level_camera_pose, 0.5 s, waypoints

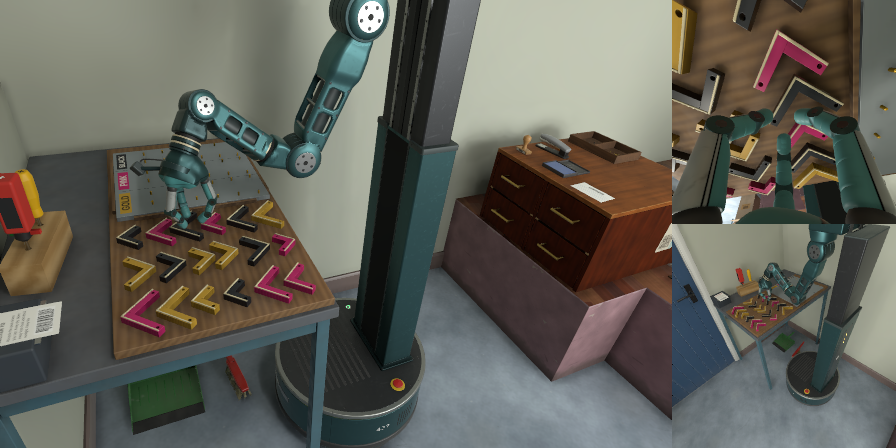R -290 556 847, 1 100 1, 39 -1 92, 30, tips 0 -24 152, 20 12 153, -20 12 153. Base. Camera 1487, 4 55 84, 100 -6 0
R427639462501600501539499592030t500500500i500500500m500500500 B500500500

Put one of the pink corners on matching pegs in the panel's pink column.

R421639412500600500519500598031
